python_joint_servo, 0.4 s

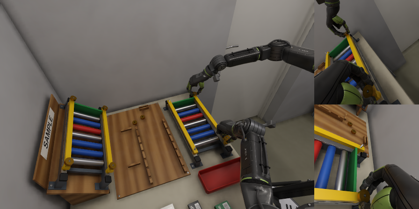R joints 66 60 -75 88 65 -48 22, 575 -337 94, 0 0 -100, 98 18 0, 17, tips 13 31 124, 25 63 126, 6 63 125, -10 40 62, -21 40 55. L joints 72 24 -91 114 49 -58 38, 384 -60 93, 0 0 -100, -52 85 0, 17, tips 16 -30 125, 25 -63 125, 5 -62 124, -9 -40 62, -21 -39 56. Torso joints 464. Base. Camera 504 471 782, 26 -67 -70, -95 -31 -6
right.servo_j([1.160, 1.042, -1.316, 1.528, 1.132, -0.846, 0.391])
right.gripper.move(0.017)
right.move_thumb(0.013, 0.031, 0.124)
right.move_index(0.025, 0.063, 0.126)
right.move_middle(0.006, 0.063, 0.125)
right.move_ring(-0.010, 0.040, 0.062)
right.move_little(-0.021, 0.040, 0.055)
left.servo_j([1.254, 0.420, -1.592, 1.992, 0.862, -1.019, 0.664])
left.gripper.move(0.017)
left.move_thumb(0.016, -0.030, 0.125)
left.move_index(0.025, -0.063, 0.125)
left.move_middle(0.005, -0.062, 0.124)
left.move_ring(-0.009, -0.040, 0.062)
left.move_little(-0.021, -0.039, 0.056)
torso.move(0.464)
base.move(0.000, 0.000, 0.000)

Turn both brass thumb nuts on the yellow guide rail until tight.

right.servo_j([1.144, 0.924, -1.291, 1.607, 0.703, -1.267, 1.249])
right.gripper.move(0.002)
right.move_thumb(0.020, 0.059, 0.113)
right.move_index(0.021, 0.046, 0.120)
right.move_middle(0.006, 0.050, 0.119)
right.move_ring(-0.010, 0.040, 0.057)
right.move_little(-0.021, 0.040, 0.052)
left.servo_j([1.369, 0.413, -1.668, 1.794, 1.499, -0.805, -0.254])
left.gripper.move(0.002)
left.move_thumb(0.017, -0.056, 0.115)
left.move_index(0.022, -0.050, 0.120)
left.move_middle(0.005, -0.052, 0.120)
left.move_ring(-0.009, -0.040, 0.058)
left.move_little(-0.021, -0.040, 0.053)
